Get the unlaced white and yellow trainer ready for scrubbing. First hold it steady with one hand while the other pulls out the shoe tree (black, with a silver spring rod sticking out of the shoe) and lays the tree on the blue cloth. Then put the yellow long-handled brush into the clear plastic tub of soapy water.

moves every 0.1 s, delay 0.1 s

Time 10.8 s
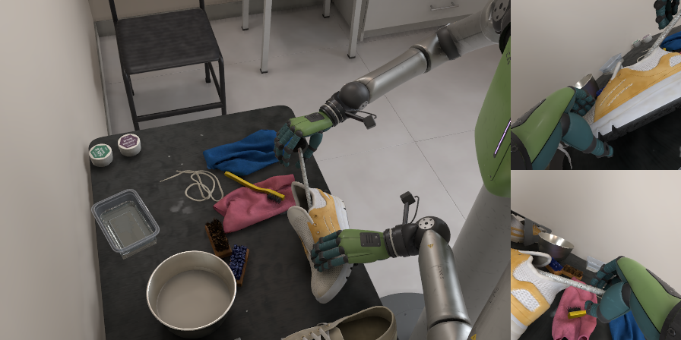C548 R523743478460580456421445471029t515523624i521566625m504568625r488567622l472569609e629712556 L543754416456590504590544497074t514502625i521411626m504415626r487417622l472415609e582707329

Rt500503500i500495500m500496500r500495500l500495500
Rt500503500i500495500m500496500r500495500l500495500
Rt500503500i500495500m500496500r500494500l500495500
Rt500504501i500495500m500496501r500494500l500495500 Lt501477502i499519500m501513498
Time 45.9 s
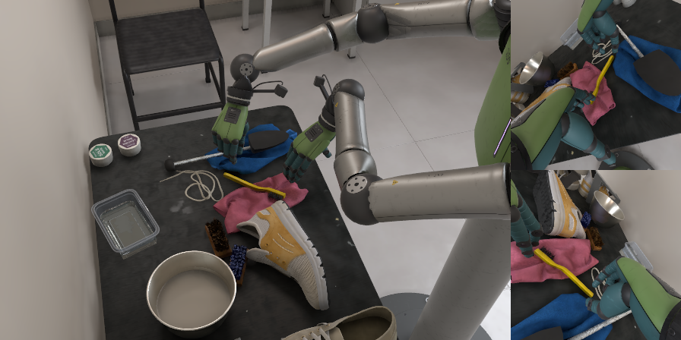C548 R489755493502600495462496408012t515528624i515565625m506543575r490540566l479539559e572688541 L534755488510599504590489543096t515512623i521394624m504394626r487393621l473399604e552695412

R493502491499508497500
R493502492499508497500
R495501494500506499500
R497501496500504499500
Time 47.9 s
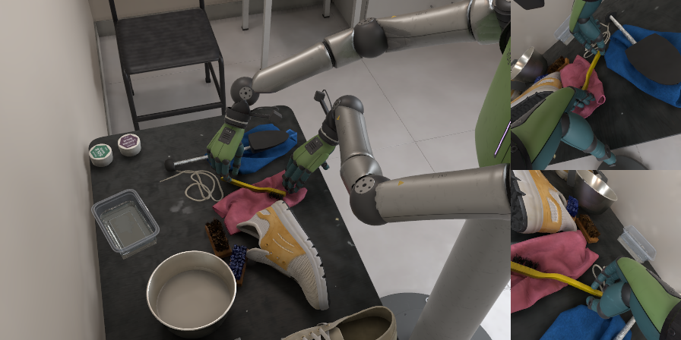C548 R486767487505600493444497417006t515531624i516560625m506543574r490540566l479539560e571693534 L534768489507600504590492543096t515512623i521394624m503394625r487393621l473399604e557700414

Rt500504500i500498501
Rt500503500i500497500 Lm502500501
Rt500504500i500496500
Ri500496500
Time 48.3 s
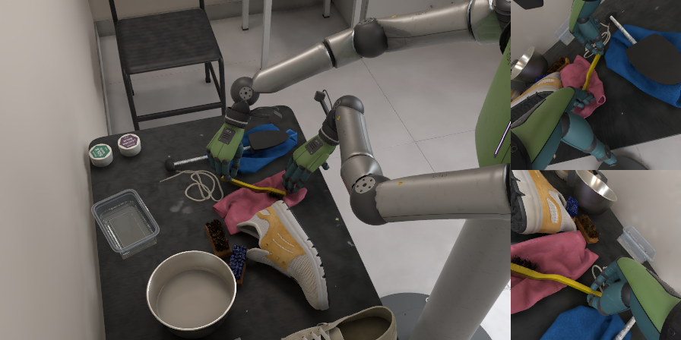C548 R485767487504600493444497417000t515536624i516557625m506543574r490540566l479539560e571693534 L534768489507600503590492543096t515512623i521394624m503394625r487393621l473398604e557700414

Rt500504500
Rt500504500i500497500 Lm502500502
Rt500499500
Rt500503499i500497499m500500499r500500499l500500499 Lr501499501
Rt501505498i501496498m500500497r500500497l501500497
Ri501496498
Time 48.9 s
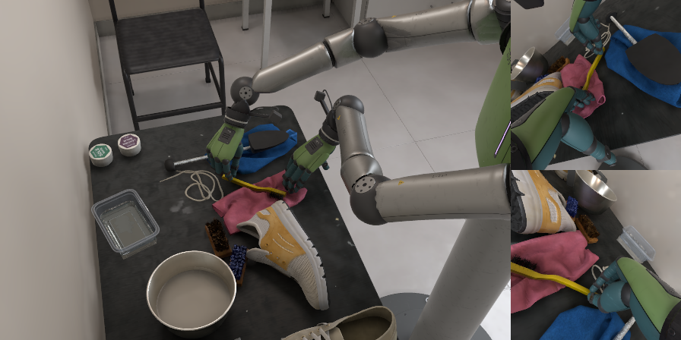C548 R485767487504600493444497417000t515539624i516553625m506543574r490540566l478539559e570693534 L534768489507600503590493544096t515512623i521394624m504394625r488393622l473398604e557700415

Rm500500497r500500497l501500497
Rt500505499m500500497r500500497l500500497 L500507499501501497500r500500499
Rm500500497r500500497
Rm500500497r500501498l500501498 Lr499501499
R503508503
R503504502m500501498r500501499l500501499
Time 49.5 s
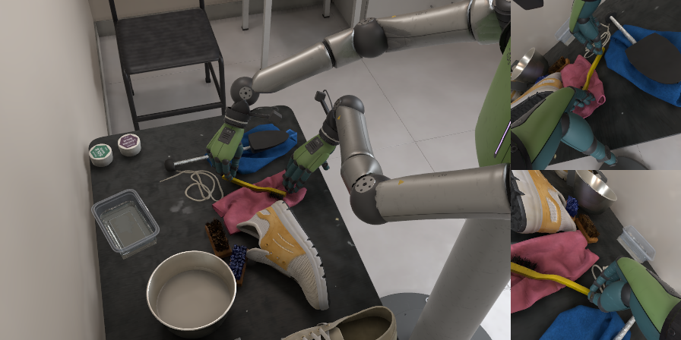C548 R485767487504600493444497417000t515540624i517553625m506543568r490540560l479539555e570693534 L534768489507600503590493543096t515512623i521394624m504394625r488393621l473398604e557700415

R502500502
R501495501
R500492500 Lm502500501
R499495500t500499499i499500500m500499501r499500501l500500501
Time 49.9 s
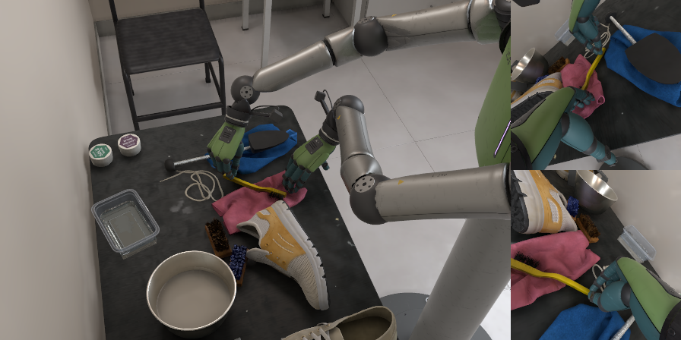C548 R486766488505600494444498417000t515541624i517553625m506544567r490541560l479540554e571692535 L534768489507600502590493543096t515512623i521394624m504394625r487393621l473398604e557700415

Rt500493500i499507501m500500502r500500502l500500502 Lr500500501
R499500500t500488501i499512501m500498505l501498503
Rt500489501i499511501r500498504l501498503
Ri499507500m500499504l501499503
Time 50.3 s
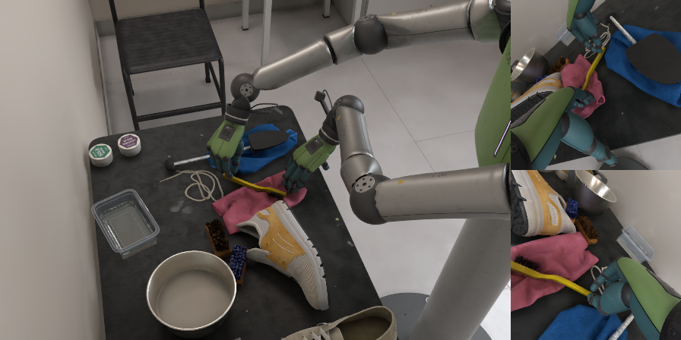C548 R486764488505600494444498417000t515537624i516556625m506544568r490541561l478540555e571692535 L534768489507600503590493543096t515512623i521394624m504394625r487393622l473398604e557700415

Rr500499503l500500502
Rm500501502
Rr500501501l500500501
Rr500501501 Lr500500499
hold
Lr501499499
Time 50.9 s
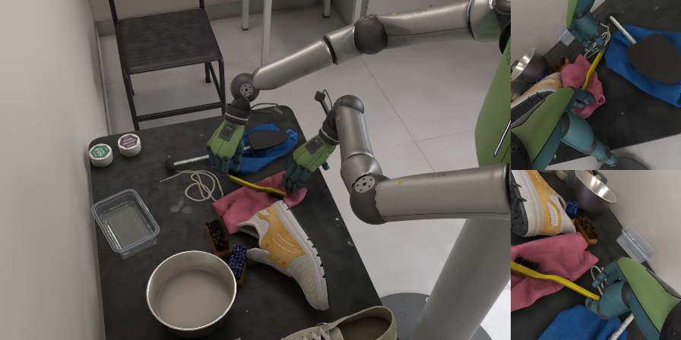C548 R486764488505600494444498417012t515528625i515565625m506543574r490540566l479539559e571691535 L534768489507600502590493543096t515512623i521394624m504394625r487393622l473398604e557700415

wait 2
R499502500500498500500
R498504499500496499500 Lr500500501
R498506498501495499500
R498508499501495500500
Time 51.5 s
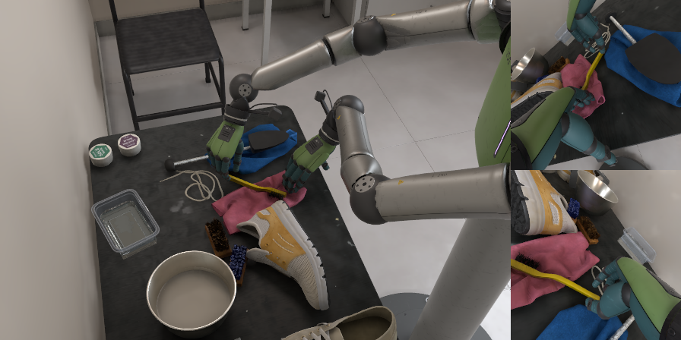C548 R486765488506600494447498415012t515528625i515565625m506543574r490540566l479539559e570692534 L534768489507600502590493543096t515512623i521394624m504394625r488393621l473398604e557700415

R499509500 Lr499500500
R499509500 Lm502500500
Lr499500500
Lr500501500
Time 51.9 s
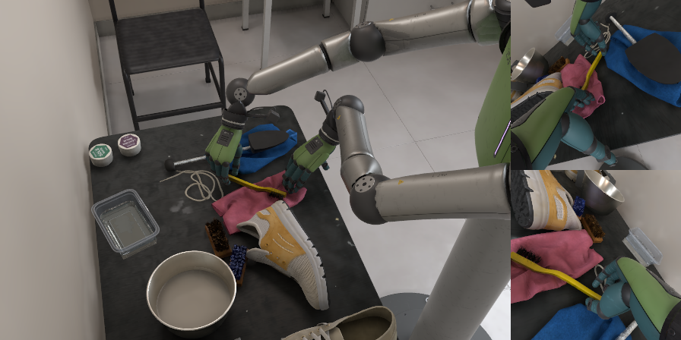C548 R485768487506600495451499413012t515528625i515565625m506543574r490540566l479539559e568693530 L534768489507600502590493543096t515512623i521394624m504394625r487393622l473398604e557700415

R500501501
Lm502500502
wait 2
Rt500506500i500496500
hold
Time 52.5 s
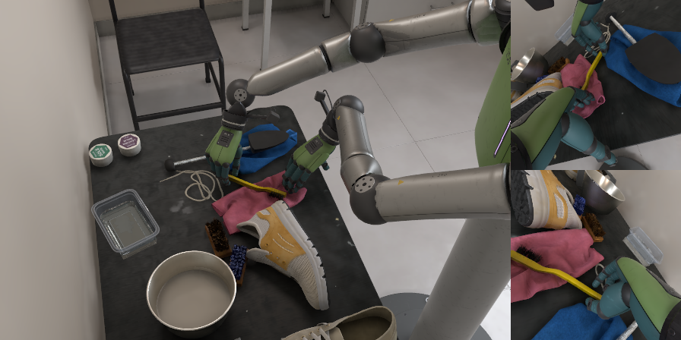C548 R485769487506600495451499413011t515528625i515565625m506543574r490540566l479539559e568693529 L534768489507600503590493543096t515512623i521394624m504394625r488393622l473398603e557700415

Rt500506500i500495500
Rt500505500i501495500
Rt500505500i501495500
Rt500505500i501495500
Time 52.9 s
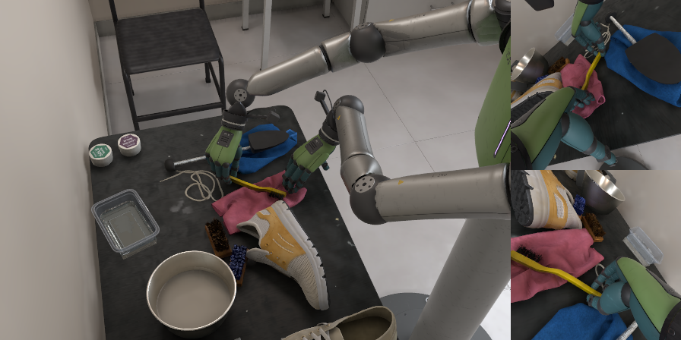C548 R485769487506600495451499413002t515535625i516559626m506543574r490540566l479539559e568693529 L534768489507600502590493543096t515512623i521394624m504394625r488393622l473398603e557700415

Rt500504499i500497499
Rt500506498i500494498m500500498r500500498l500501498
Rm500500497r500500497l501500497
Rt500508498i501492498m500500497l501500497 Lm502499501
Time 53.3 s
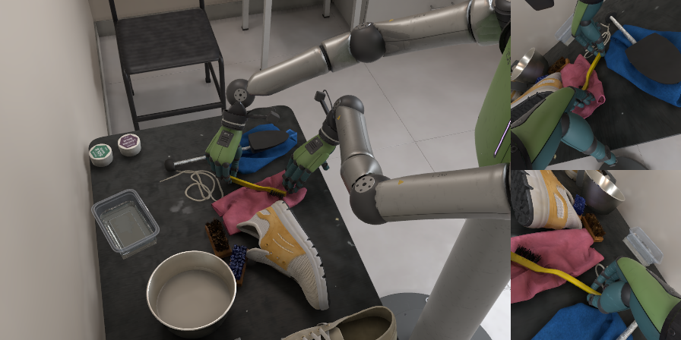C548 R485769487506600495451499413000t515536625i516558626m506544573r490540565l479539558e568693529 L534768489507600502590493543096t515512623i521394624m504394625r488393622l473398603e557700415

Rt501508498m500500497r500500497l500500498
hold
Rm500500497r500500497l500501498
R499496500
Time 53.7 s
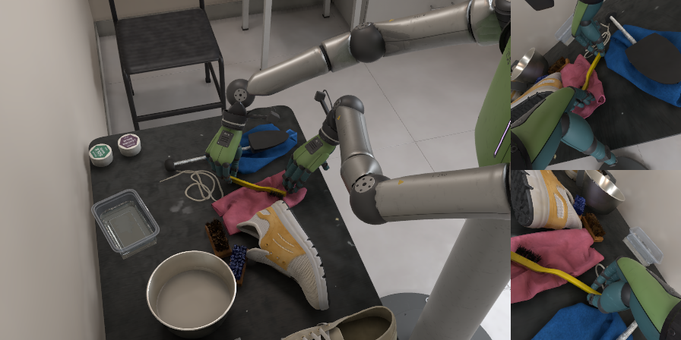C548 R485769487506600495451499413000t515537625i516558626m506544570r491540561l479539556e568693529 L534768489507600503590493543096t515512623i521394624m504394625r488393622l473398603e557700415

R499489500
R500482500m500500498r499501499l500501499
R502476499e501487516
R502472498
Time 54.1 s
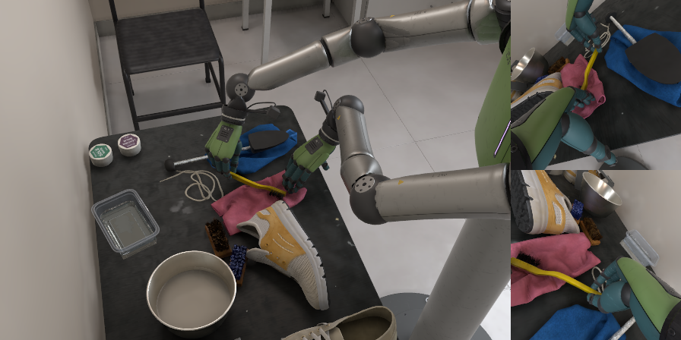C548 R485763487506600496451499413000t515537625i516558626m506544567r490541559l479540554e569691532 L534768489507600503590493543096t515512623i521394624m504394625r488393622l473398603e557700415

R503469498 Lm501499502
R503472498
R502477499
R500485499
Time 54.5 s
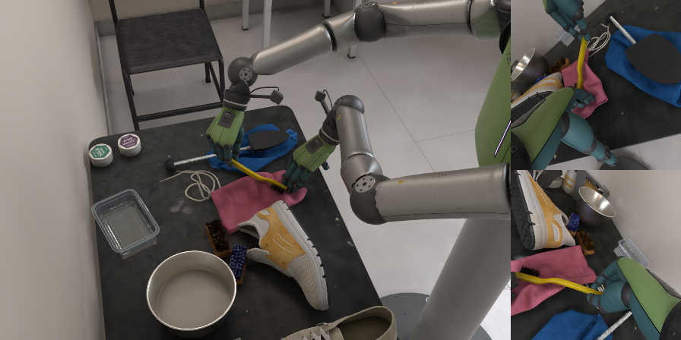C548 R487751486506600496451499413000t515537625i516558626m506544566r490541559l478541554e570685539 L534768489506600503590493543096t515512623i521394624m504393626r488393622l473398603e557700415

R500493500
L500507499m501501501
hold
Lm502501500
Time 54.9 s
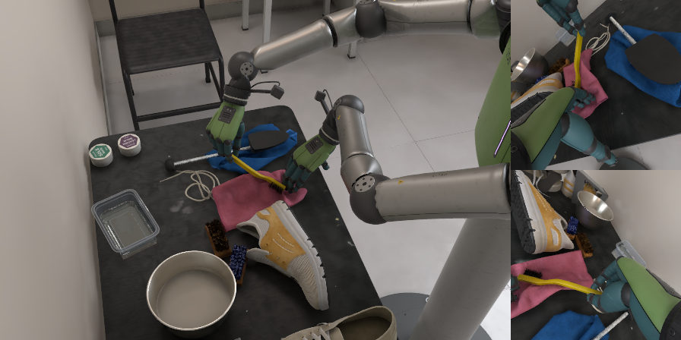C548 R487748486506600496451499413000t515537625i516558626m506544566r490541559l478541554e570684541 L534768489506600502590493543096t515512623i521394624m504393626r487393622l473398603e557700415

hold
hold
R499501500 L500506499502500497500
Lm501501501
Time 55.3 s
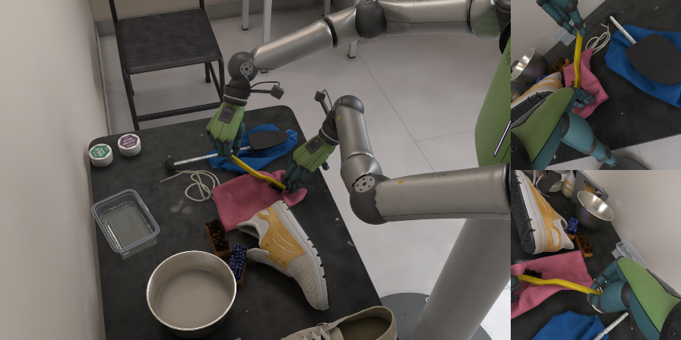C548 R487748486506600496451499413000t515537625i516558626m506544566r490541559l478541554e570684541 L534768489507600503590493543096t515512623i521394624m504393625r487393622l473398603e557700415

hold
hold
hold
Lm501502502
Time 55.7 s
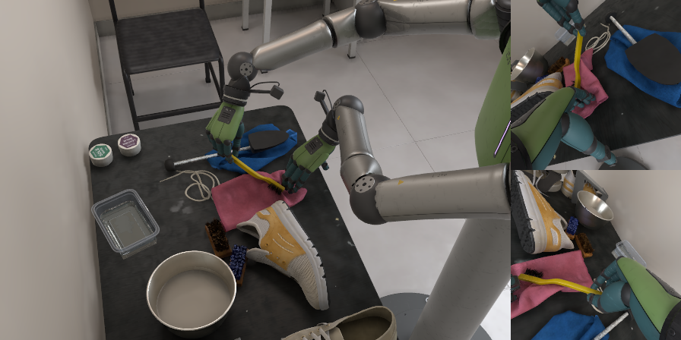C548 R487748486506600495451499413000t515537625i516558626m506544566r490541559l478541554e570684541 L534768489507600503590493543096t515512623i521394624m504393625r487393622l473398603e557700415

hold
Lr500499500
hold
hold
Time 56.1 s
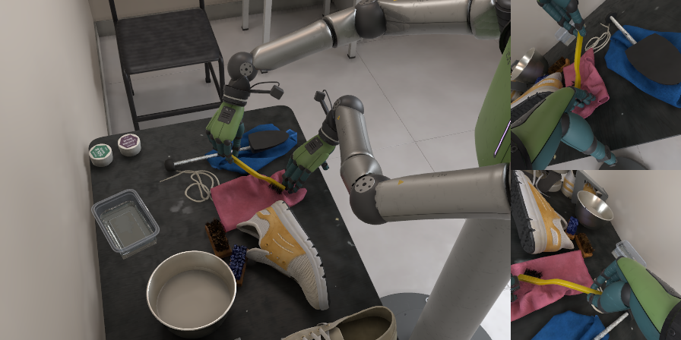C548 R487748486506600496451499413000t515537625i516558626m506544566r490541559l478541554e570684541 L534768489506600503590493543096t515512623i521394624m504393625r487393622l473397603e557700415

R500496500
R500491500t501512496i502488496r500501500
R499489500t501519493i503482493r500501499
R499488500t502521492i504479491m500501498r500501498l500500499 Lr500501500
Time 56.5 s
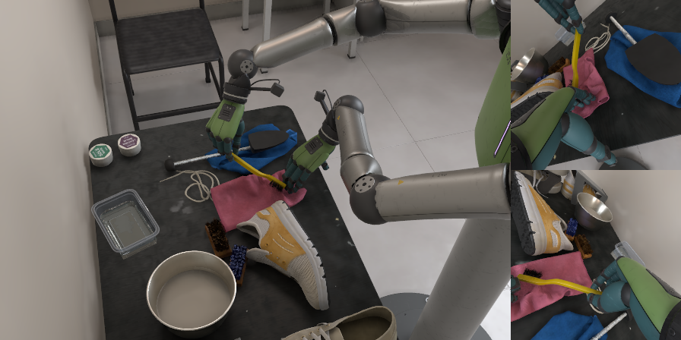C548 R487745486506600496451499413000t515537625i516558626m506544566r490541559l478541553e570683541 L534768489506600503590493543096t515512623i521394624m504393625r487393622l473397603e557700415

R499488500t502521492l500501498
R500489501i504479491m500501497r500501498
R500490501
R500490500e499492503
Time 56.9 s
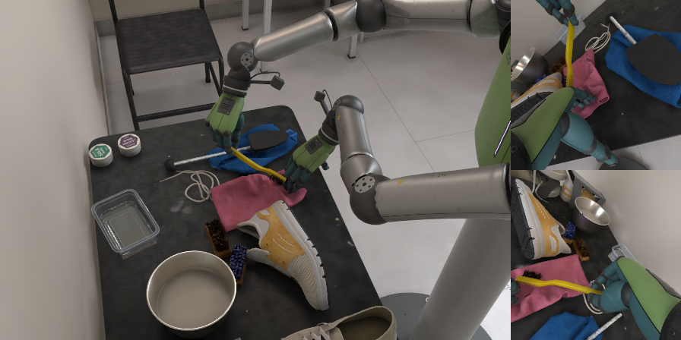C548 R487740486506600496451499413000t515538625i516557626m506545564r490542557l478542552e570681543 L534768489506600503590493543096t515512623i521394624m504393625r487393622l473397603e557700415

R499494500
hold
Lm501502501
hold
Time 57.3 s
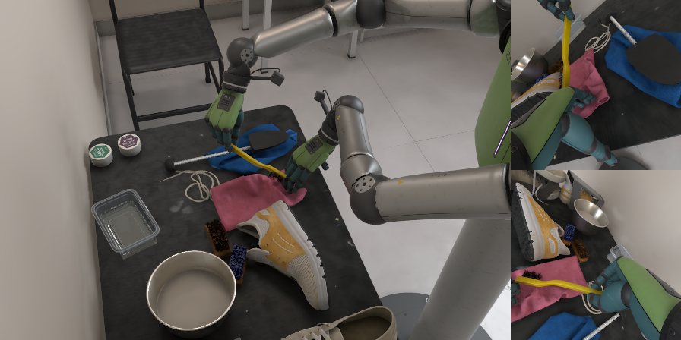C548 R487738486506600496451499413000t515538625i516557626m507545563r490543557l478542552e570679544 L534768489506600503590493543096t515512623i521394624m504393625r487393622l473397603e557700415

R499499500 L501505499
R495493500 L502497499
R490487501 L502486499
R487483500 L502471495
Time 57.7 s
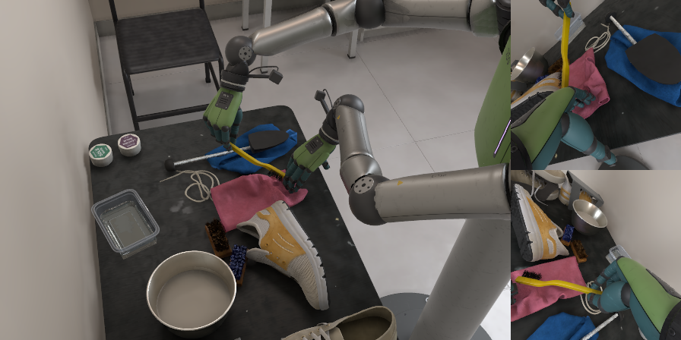C548 R486737486506600496451499413000t515538625i516557626m507545563r490543557l478542552e569678543 L534767489507600503590492543096t515512623i521394624m505394626r487393622l472397603e557700414

R487481498 L502461489m499499499
R489484495 L502458479
R491487494 L501460468
R493490492 L501461463e479482464
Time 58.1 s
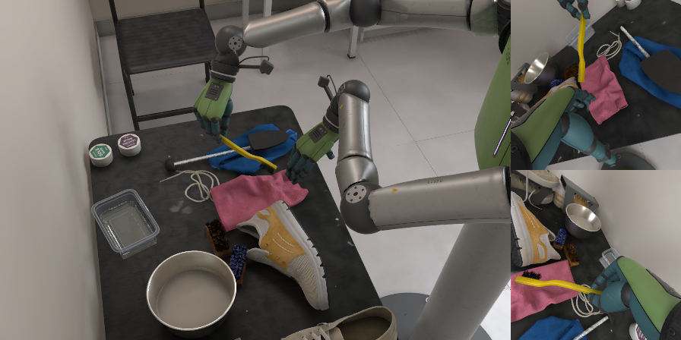C548 R480729485506600495451499413000t515538625i516557626m507545563r490543557l478542552e565675540 L536750482509600504590490543096t515512623i521394624m504394625r487393622l472397603e552697407

R493491490 L500462461e474466465
R494492490 L499464459499501502500e473456464
R494492488 L499467457498502503500e476450463
R494492488 L498471454498503504500e480446463
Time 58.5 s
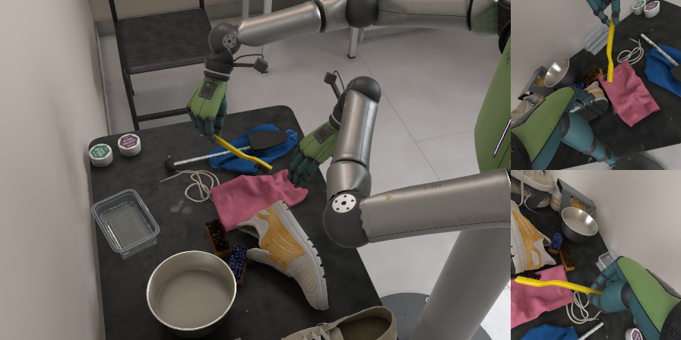C548 R477725481506600495451499413000t515538625i516557626m507545563r490543557l478542552e562673536 L535734465506600504590492542096t515512623i521394624m504394625r487393622l472397603e541684391

R494492489 L496476453497504506500e486444463
R494492489 L495480451497504508500e492442464
R495493489 L494483449497505509500e498449462
R495493489 L493486448496505510500e504466457
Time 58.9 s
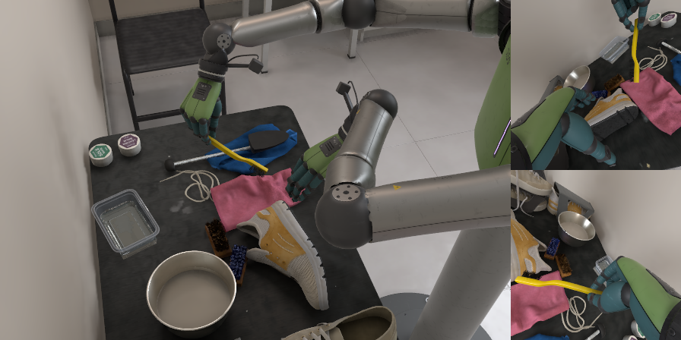C548 R475721476506600495451499413000t515538625i516557626m507545563r490543557l478542552e559671531 L533724443495600501593504537096t515512623i521394624m504394625r487393622l472397603e535660375

R495493491 L493487448496505510500e509478455
R497496494t504521492r500501499l500500499 L493487449496506510500e514482452
R499499498 L493488449496506510500e518484450
L494489452497505510500
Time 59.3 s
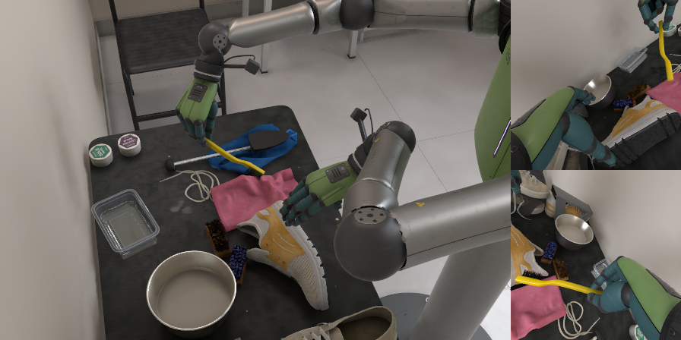C548 R473719473506600496451499413000t515538625i516557626m507545563r490543556l478542551e557669528 L529718420480598497594520528096t515512623i521394624m504394625r487393622l472397603e539648354

L494489456497505510500
L496491466497504508500
L497495478498502505500
R500500501 L498498490
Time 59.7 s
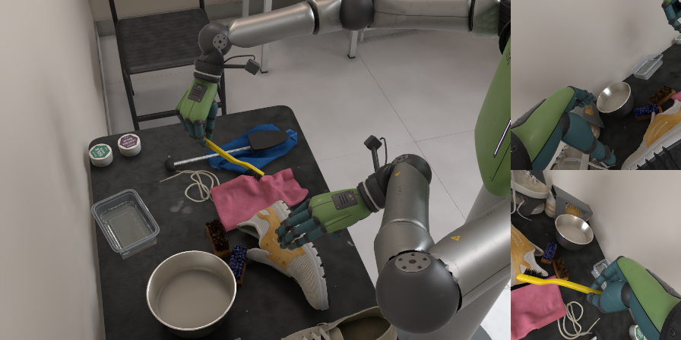C548 R473719473506600496451499413000t516538625i516557626m507545563r490543556l478542551e557669528 L526713403467594495592533520096t515512623i521394624m504394625r487393622l472397603e549644334

hold
hold
L500500500
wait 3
R500499500
hold
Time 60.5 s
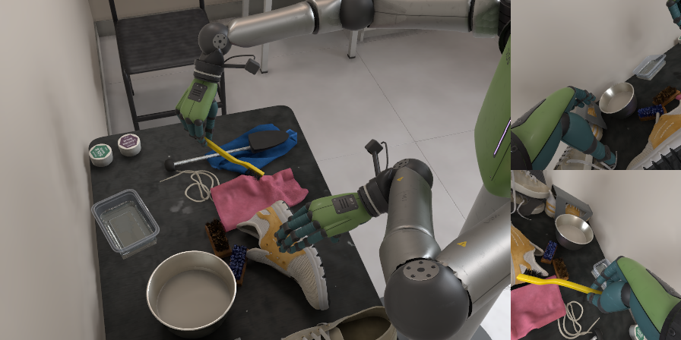C548 R473719473506600496451499413000t516538625i516557626m507545563r490543556l478542551e557669528 L526713402466594495592534520096t515512623i521394624m504394625r487393622l472397603e551644331

hold
hold
R498501496t502516494i503483493
R495502491t501513496i502486495
R494502488t501511496i502488496
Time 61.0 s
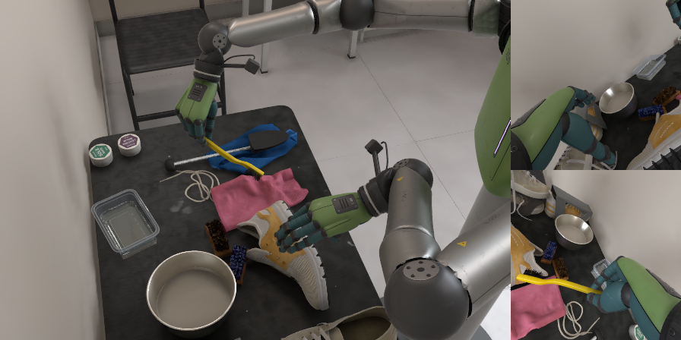C548 R473719473506600496451499413000t516538625i516557626m507545563r490543556l478542551e557669527 L526713402466594495592534520096t515512623i521394624m504394625r487393622l472397603e551644331

R494502489t501509497i501490497
R494502489t501508497i502491497
R494501490t501507498i501492497m500500501r500499501l501500501
R496500494m500499501
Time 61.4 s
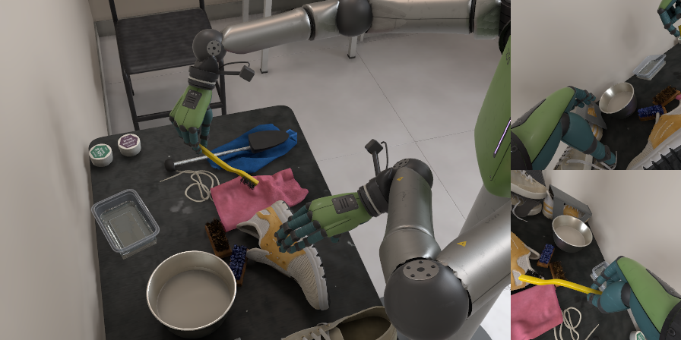C548 R470720467507600495451499413000t516537625i516558626m507545563r490543556l478542551e555669521 L526713402466594495592534520096t515512623i521394624m504394625r487393622l472397603e551644331

Rt501507498i501493498m500499502r500499502l501499502
R500500500m500499502
Rt500507498i501494498m500500502r500499502l500499502
Rt501506498m500500502
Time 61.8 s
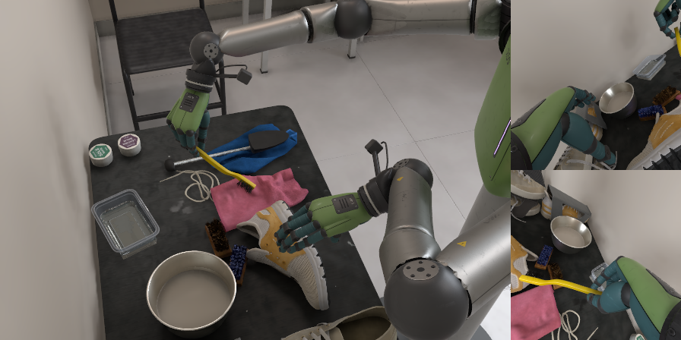C548 R469720466506600496451499413000t516537625i516558626m507544565r490542557l478541552e554669519 L526713402466594495592534520096t515512623i521394624m504394625r487393622l472397603e551644331

R499501496t500505499m500500502r500499502l500500502
R497501492i500495499m500500502
R496501490m500500502r500500502l501499502
R496500491t500505499
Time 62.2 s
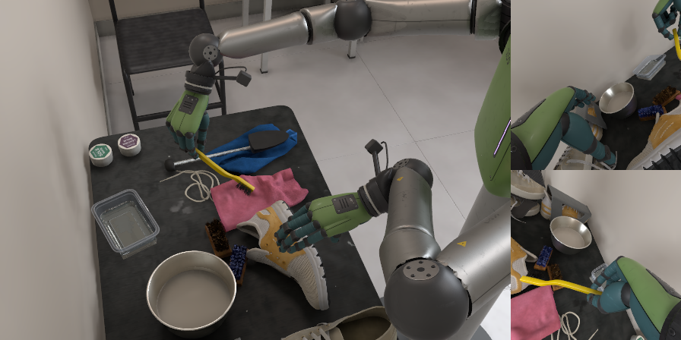C548 R469720464506600496451499413000t515536625i516558626m507544567r490541560l478541554e554669517 L526713402466594495592534520096t515512623i521394624m504394625r487393622l472397603e551644331

R497501491t500504499m500500502r500500502
R497501492l500500501
R498500495i501496499
hold
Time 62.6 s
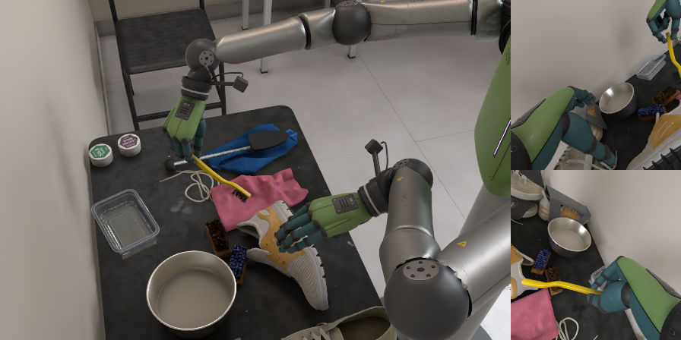C548 R467721460507600496451499413000t515537625i516558626m507544570r490541562l479540556e552669512 L526713402466594495592534520096t515512623i521394624m504394625r487393622l472397603e551644331

R500500500
Rm500500501
Rt501506498i501494498r500500501
R500499498501499502500t501511496i502489496r499500500
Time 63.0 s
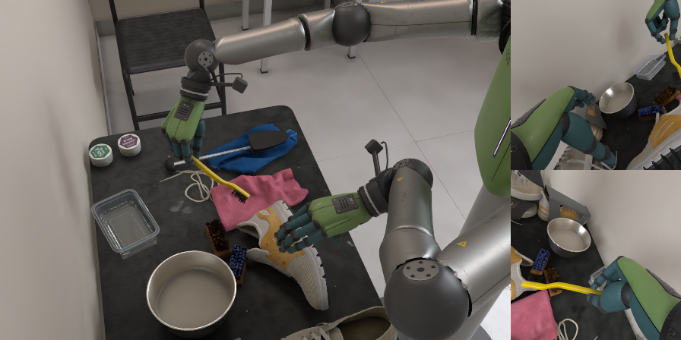C548 R467721460506600496451499413000t515537625i516558626m507544570r490541562l478540556e552668512 L526713402466594495592534520096t515512623i521394624m504394625r487393622l472397603e551644331

R499497497503497505500t502517494i503483493m500500497r500500498l500501498
R498496495506495508500t502519493i503481492r500500497l501501498e500494507
R498495494508494511500m500500497l501501498
R498494493508493513500m500500497r500501497l500501498
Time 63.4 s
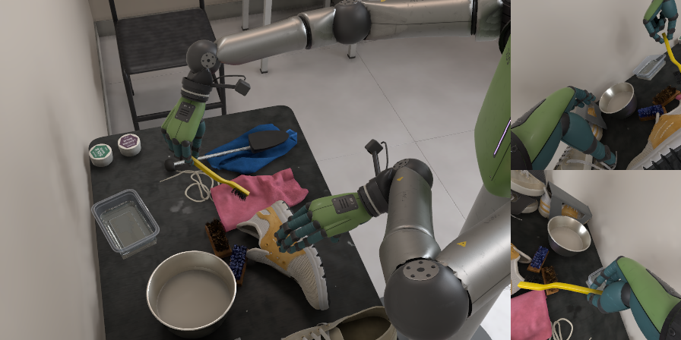C548 R466720459499600500455500411000t516537625i517557626m507544568r490541561l478540555e552667513 L526713402466594495592534520096t515512623i521394624m504394625r487393622l472397603e551644331

R498493493508493514500m500500497l500500498
R497493493509493514500
R497494492510493514500m500500497r500501498l500501498
R498494492509492514500
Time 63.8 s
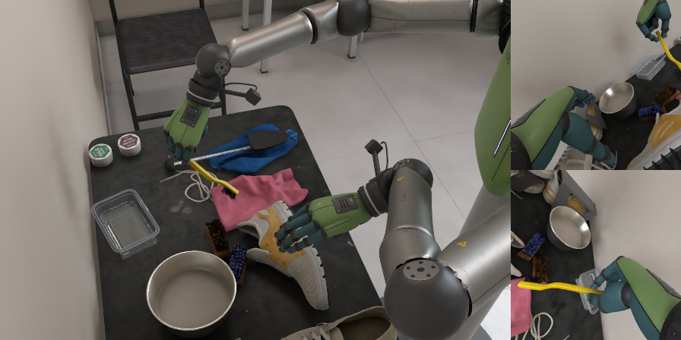C548 R464717456478597513464504407000t515538625i517557626m507544565r490542558l478541553e553665517 L526713402466594495592534520096t515512623i521394624m504394625r487393622l472397603e551644331

R498494493509492514500
R498494493509493514500
R498495493509493513500
R497496493509492513500e499492502
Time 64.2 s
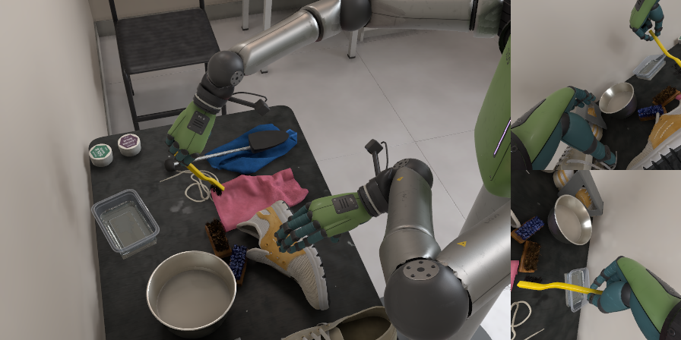C548 R462714454459589521472510404000t515538625i517557626m507544563r490543557l478542551e553663519 L526713402466594495592534520096t515512623i521394624m504394625r487393622l472397603e551644331

R497496493509492514500
R497498493509492514500
R497500493509492513500
R497502492509491513500
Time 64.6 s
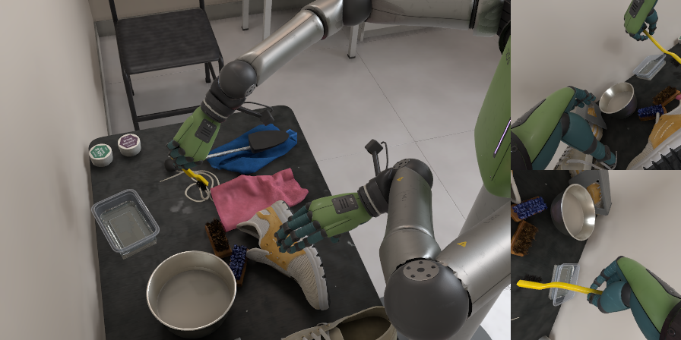C548 R460712450437572527481520404000t515538625i517557626m507544563r490543557l478542551e553661520 L526713402466594495592534520096t515512623i521394624m504394625r487393622l472397603e551644331

R497503492509490513500
R497506493509490512500
R496508493509490512500
R495509493509490512500
